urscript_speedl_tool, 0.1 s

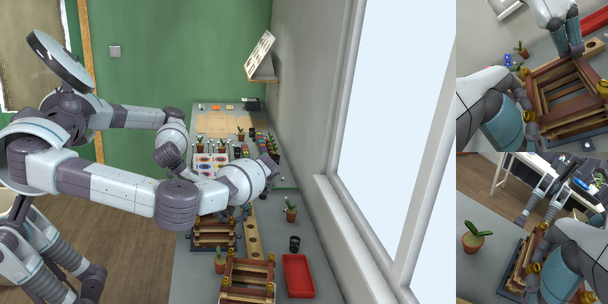R 42 858 1218, 0 100 -1, -100 0 0, 10, tips 24 36 134, 26 79 135, 9 54 93. L -94 859 1340, 0 100 1, -97 0 -22, 10, tips 24 -36 133, 26 -79 135, 9 -55 92. Base. Camera 976, 1 42 91, 100 -3 0

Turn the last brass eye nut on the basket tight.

speedl(in_tool([-0.003, -0.014, -0.004, -0.02, 0.00, 1.64]), a=5) # right
rq_move(238) # right
set_thumb([0.000, -0.027, -0.008]) # right
set_index([-0.010, 0.020, -0.010]) # right
set_middle([0.000, 0.000, 0.000]) # right
speedl(in_tool([0.008, -0.008, 0.002, 0.02, 0.04, 1.56]), a=5) # left
rq_move(231) # left
set_thumb([0.000, -0.013, 0.001]) # left
set_index([0.000, 0.000, 0.000]) # left
set_middle([0.000, 0.000, 0.000]) # left
set_base([0.000, 0.000, 0.00])
